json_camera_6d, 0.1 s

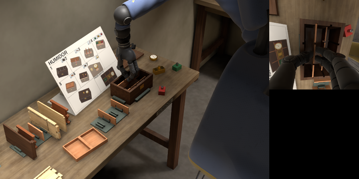R -32 -68 1847, 11 82 56, 79 27 -55, 1, tips 0 -12 176, 15 11 178, -15 11 178. Base. Camera 1175, 0 -79 -62
{"arm": {"position": [-0.032, -0.068, 1.847], "rotation": [0.610, -0.496, 0.618, 0.786, 0.274, -0.555], "gripper": 0.001, "thumb": [0.000, -0.012, 0.176], "index": [0.015, 0.011, 0.178], "middle": [-0.015, 0.011, 0.178]}, "base": [0.000, 0.000, 0.000]}

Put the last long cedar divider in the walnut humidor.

{"arm": {"position": [-0.032, -0.069, 1.847], "rotation": [0.610, -0.497, 0.618, 0.786, 0.274, -0.555], "gripper": 0.004, "thumb": [0.000, -0.015, 0.176], "index": [0.015, 0.014, 0.177], "middle": [-0.015, 0.014, 0.177]}, "base": [0.000, 0.000, 0.000]}
